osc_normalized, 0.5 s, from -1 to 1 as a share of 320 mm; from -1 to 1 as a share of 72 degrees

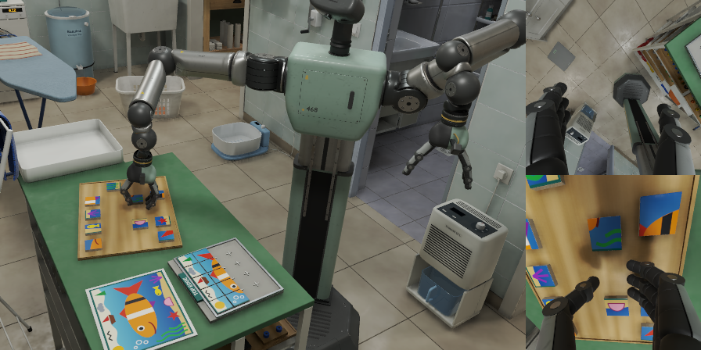R 342 -570 49, 4 -11 -99, -43 89 -11, 40, tips 0 -30 146, 23 28 147, 0 28 147, -23 28 147. L 453 304 382, 0 0 -100, 0 -100 0, 126, tips 0 76 145, 23 -74 147, 0 -74 147, -23 -74 147. Base. Camera 1637 46 1003, -85 -14 -51, -20 98 7

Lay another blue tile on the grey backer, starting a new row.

[-0.059, -0.034, 0.038, 0.000, 0.000, 0.000, 0.37, 0.000, 0.000, 0.000, 0.000, 0.000, 0.000, 0.000, 0.000, 0.000, 0.000, 0.000, 0.000, 0.000, 0.000, 0.000, 0.000, 0.000, 0.000, -1.00, 0.000, 0.000, 0.000, 0.000, 0.000, 0.000, 0.000, 0.000, 0.000, 0.000, 0.000, 0.000, 0.000, 0.000, 0.000]
